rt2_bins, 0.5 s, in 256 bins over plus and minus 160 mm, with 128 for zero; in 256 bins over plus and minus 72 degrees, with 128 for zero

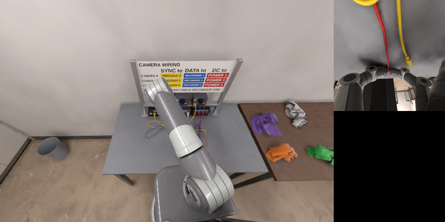R 284 -66 8, -50 -9 -86, -3 -99 11, 4, tips 0 -17 158, 30 128 154, 0 10 161, -30 126 155. Base. Camera 14 146 984, 61 -9 -79, -14 -99 0

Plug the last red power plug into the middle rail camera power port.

0 128 128 153 128 128 134 255 128 128 128 128 128 128 128 128 128 128 128 128 128 128 128
